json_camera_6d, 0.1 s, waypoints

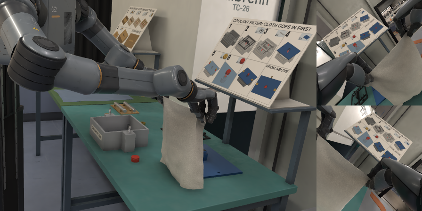R 140 37 1043, 22 83 52, 70 -50 50, 0, tips 14 43 123, 24 50 125, 6 52 125, -13 47 121. L 21 -24 1203, 28 89 35, -93 34 -14, 0, tips 16 -40 124, 24 -50 125, 6 -46 124, -13 -48 121. Base. Camera 1366, 10 -96 -28
{"right": {"position": [0.140, 0.037, 1.043], "rotation": [-0.676, -0.256, 0.691, 0.704, -0.504, 0.501], "gripper": 0.000, "thumb": [0.014, 0.043, 0.123], "index": [0.024, 0.050, 0.125], "middle": [0.006, 0.052, 0.125], "ring": [-0.013, 0.047, 0.121]}, "left": {"position": [0.021, -0.024, 1.203], "rotation": [0.243, 0.291, -0.925, -0.930, 0.341, -0.138], "gripper": 0.000, "thumb": [0.016, -0.040, 0.124], "index": [0.024, -0.050, 0.125], "middle": [0.006, -0.046, 0.124], "ring": [-0.013, -0.048, 0.121]}, "base": [0.000, 0.000, 0.000]}

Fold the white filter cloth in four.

{"right": {"position": [0.124, 0.059, 1.038], "rotation": [-0.722, -0.251, 0.644, 0.665, -0.507, 0.548], "gripper": 0.001, "thumb": [0.022, 0.076, 0.105], "index": [0.022, 0.028, 0.114], "middle": [0.006, 0.039, 0.118], "ring": [-0.012, 0.047, 0.121]}, "left": {"position": [0.006, -0.002, 1.199], "rotation": [0.256, 0.282, -0.925, -0.927, 0.344, -0.152], "gripper": 0.000, "thumb": [0.022, -0.075, 0.105], "index": [0.022, -0.028, 0.114], "middle": [0.006, -0.037, 0.118], "ring": [-0.013, -0.047, 0.121]}, "base": [0.000, 0.000, 0.001]}
